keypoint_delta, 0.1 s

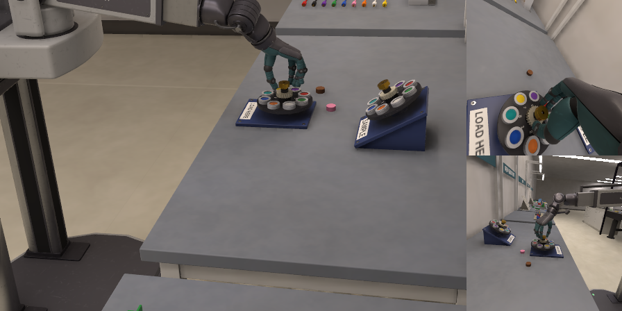R 81 739 1857, -1 100 -2, 89 2 46, 35, tips 15 23 122, 21 72 123, 4 73 123, -12 73 119, -28 75 108. Base. Camera 831, -3 45 89, 100 7 0

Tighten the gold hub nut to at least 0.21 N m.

R501500498521500488481499520t500500500i500501500m500500500l500499500 B500500500
